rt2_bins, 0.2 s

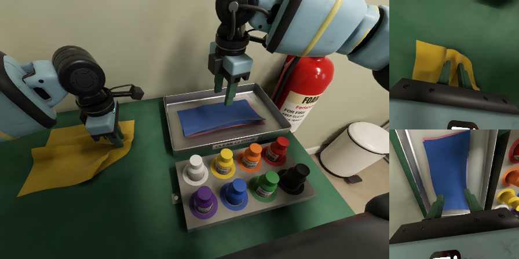R 558 -182 106, -1 0 -100, -99 -14 1, 50. L 538 119 22, 0 1 -100, -100 2 0, 18. Base. Head -14 50. Camera 222 -18 395, 62 -15 -77, -24 -97 0

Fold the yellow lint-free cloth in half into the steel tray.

0 128 128 128 128 128 128 140 128 128 137 128 128 128 206 128 128 128 128 128
